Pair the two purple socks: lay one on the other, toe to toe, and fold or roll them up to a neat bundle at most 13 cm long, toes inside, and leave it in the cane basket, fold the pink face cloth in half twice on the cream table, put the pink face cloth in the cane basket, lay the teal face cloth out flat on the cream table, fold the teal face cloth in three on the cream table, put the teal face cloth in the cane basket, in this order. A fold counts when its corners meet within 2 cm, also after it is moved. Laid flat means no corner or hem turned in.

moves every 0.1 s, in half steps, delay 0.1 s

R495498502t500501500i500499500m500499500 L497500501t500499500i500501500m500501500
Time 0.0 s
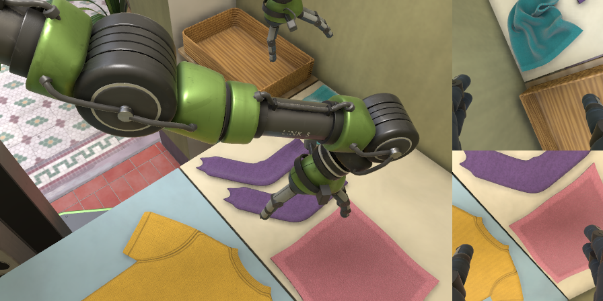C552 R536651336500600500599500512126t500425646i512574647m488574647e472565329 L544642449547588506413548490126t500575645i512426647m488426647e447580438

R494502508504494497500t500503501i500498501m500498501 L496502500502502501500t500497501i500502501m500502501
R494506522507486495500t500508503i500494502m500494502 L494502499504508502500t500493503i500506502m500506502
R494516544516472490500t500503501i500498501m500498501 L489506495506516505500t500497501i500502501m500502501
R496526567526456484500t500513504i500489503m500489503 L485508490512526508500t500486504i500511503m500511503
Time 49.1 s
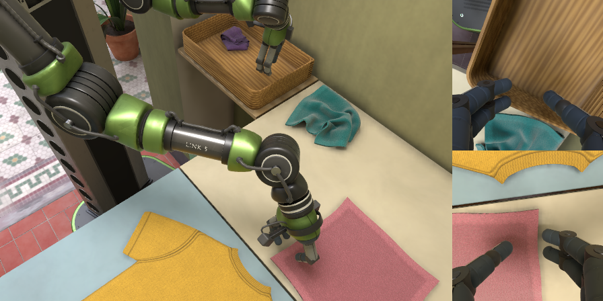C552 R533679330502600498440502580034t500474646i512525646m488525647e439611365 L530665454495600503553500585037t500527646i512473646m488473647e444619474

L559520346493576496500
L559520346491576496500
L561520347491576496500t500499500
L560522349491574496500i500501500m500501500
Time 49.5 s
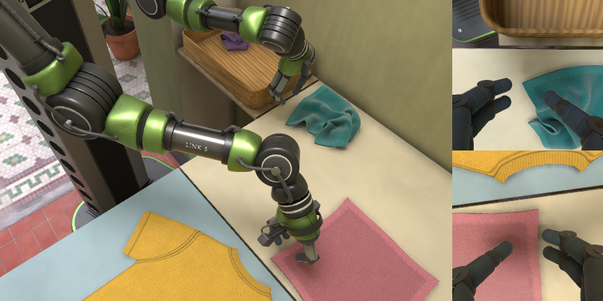C552 R533679330502600498440502580034t500474646i512525646m488525647e439611365 L541668428497600502586502551037t500527646i512473646m488473647e456620470

L558524348493574496500
L558524348494576495500
L561524347494576495500
L561524347494576495500
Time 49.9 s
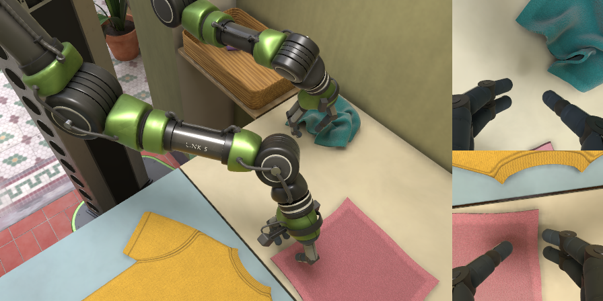C552 R533679330502600498440502580034t500474646i512525646m488525647e438611365 L551672401499600500600501508035t500526646i512474646m488474646e469619459

L560524349496574494500
L560526349496574494500
L558524353498572495500
L550520375498562495500
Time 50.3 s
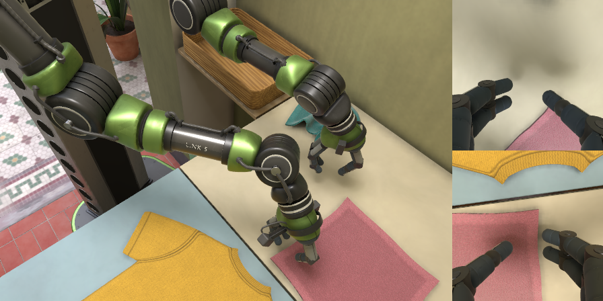C552 R533679330502600498440502580034t500474646i512525646m488525647e438611365 L562677374501600499593499463035t500526646i512474646m488474646e482614444

L537514405498546495500
L522510446499528497500
Lt500501500
hold
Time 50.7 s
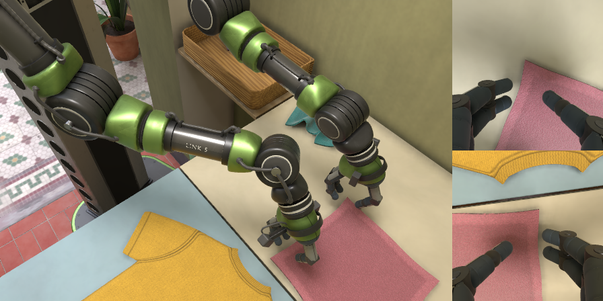C552 R533679330502600498440502580034t500474646i512525646m488525647e438611365 L569679359503600499580497440035t500526646i512474646m488474646e494605431

L500500500498500499500
hold
R499504502 L497504501
R496514503 L496514503
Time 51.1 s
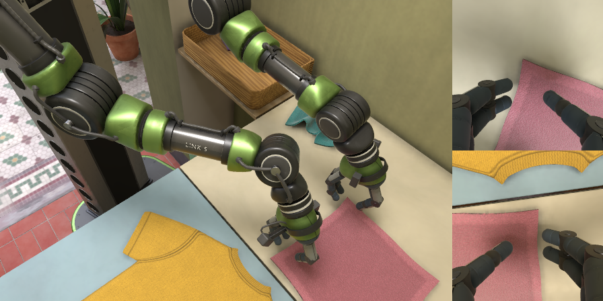C552 R533679330502600498440502580034t500474646i512525646m488525647e438611365 L569679359503600498580497440036t500527646i512474646m488474646e495604430

R496526505498502499500 L496528505
R493542505497504501500 L495540506498502499500
R495550506 L494548508
R496544505 L495544506
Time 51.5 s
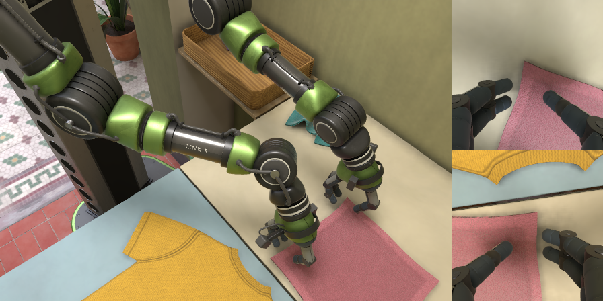C552 R532684330501600498441503581034t500474646i512525646m488525647e439611366 L568684359503600498579496439036t500527646i512474646m488474646e495604430

R498530504 L498532504
R499516502
hold
L496506503
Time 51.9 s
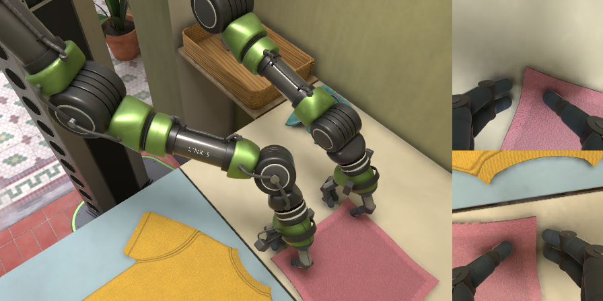C552 R532689331501600497441503581034t500474645i512525646m488525646e440610366 L568689359503600497579496439036t500527645i512474646m488474646e496603429

hold
L499506502501500503500
hold
hold
hold
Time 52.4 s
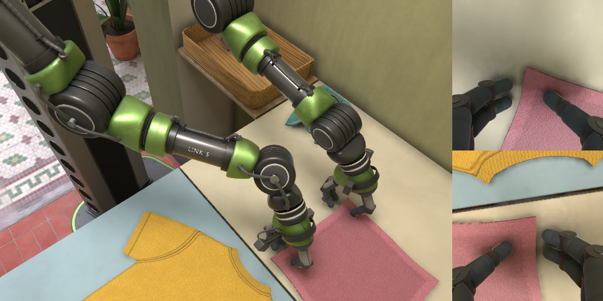C552 R532689331502600497441503581034t500474645i512525646m488525646e440610365 L568689359503600497579496439035t500527645i512474646m488474646e496602429

Rt500504500i500497500m500497500 Lt500496500i500504500m500504500
R500506500t500505500i500496500m500496500 L499506502t500495500m500505500
R502506496 L501506498i500505500
R501506494t500505500i500496500m500496500 L503506499t500495500i500505500m500505500
R501506494t500505500i500496500m500496500 L503506499t500496500i500504500m500505500
